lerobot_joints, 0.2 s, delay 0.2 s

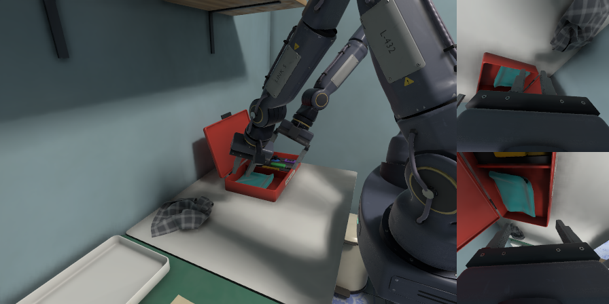R joints 32 30 34 127 -52 11 -52, 431 -134 120, 35 42 -84, -93 2 -38, 96. L joints -41 42 -24 111 -2 8 -42, 499 24 128, 43 -21 -88, 83 46 31, 30. Torso joints 536. Base. Camera 190 631 451, 47 -81 -36, -87 -49 -4
{"right_j1.pos": 32.2, "right_j2.pos": 30.0, "right_j3.pos": 34.3, "right_j4.pos": 126.7, "right_j5.pos": -51.9, "right_j6.pos": 11.3, "right_j7.pos": -52.4, "right_grip.pos": 87, "left_j1.pos": -40.7, "left_j2.pos": 41.8, "left_j3.pos": -24.3, "left_j4.pos": 111.5, "left_j5.pos": -2.2, "left_j6.pos": 7.9, "left_j7.pos": -42.3, "left_grip.pos": 27, "t1.pos": 536.2, "forward.pos": 0.0, "left.pos": 0.0, "turn_left.pos": 0.0}

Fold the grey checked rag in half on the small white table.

{"right_j1.pos": 36.8, "right_j2.pos": 31.3, "right_j3.pos": 42.6, "right_j4.pos": 127.5, "right_j5.pos": -46.1, "right_j6.pos": 14.4, "right_j7.pos": -54.3, "right_grip.pos": 96, "left_j1.pos": -39.2, "left_j2.pos": 42.6, "left_j3.pos": -29.7, "left_j4.pos": 106.4, "left_j5.pos": 3.0, "left_j6.pos": 14.7, "left_j7.pos": -34.1, "left_grip.pos": 27, "t1.pos": 536.2, "forward.pos": 0.0, "left.pos": -0.1, "turn_left.pos": 0.0}
